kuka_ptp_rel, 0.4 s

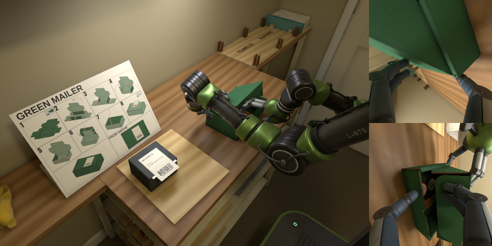R joints -43 1 115 -7 -106 36, 482 47 103, 78 8 -62, 62 4 78, 49, tips 0 -34 145, 12 33 147, -12 32 146. L joints -1 23 80 21 -88 -112, 622 61 94, -10 -83 -55, 51 43 -74, 83, tips 0 51 145, 12 -50 146, -12 -48 146. Torso joints 662. Base. Camera 191 731 720, 49 -55 -68, -74 -67 1

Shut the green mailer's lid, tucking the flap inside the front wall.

R: PTP_REL {A1 -1.09, A2 -1.88, A3 -0.69, A4 -0.07, A5 2.29, A6 1.56}
R: GRIP(52.2)
R: SET_index({index_x 0.0, index_y 1.0, index_z 0.9})
L: PTP_REL {A1 -0.85, A2 -1.73, A3 2.50, A4 -1.78, A5 2.55, A6 -3.61}
L: GRIP(80.8)
L: SET_index({index_x 0.0, index_y 1.5, index_z -0.1})
